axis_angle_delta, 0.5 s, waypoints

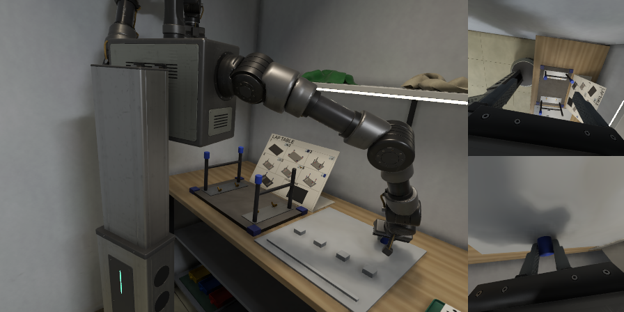R 466 -655 27, 70 12 -71, -16 99 0, 26. L 450 260 644, 0 0 -100, 90 -44 0, 110. Base. Camera -601 -594 573, 83 47 -29, 51 -86 6

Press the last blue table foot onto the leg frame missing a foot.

right position: 0.1 1.0 2.4; rotation: 0.04 0.02 1.00 1.0; gripper: 0.0
left position: 0.0 0.0 0.0
base: 0.0 0.0 0.0
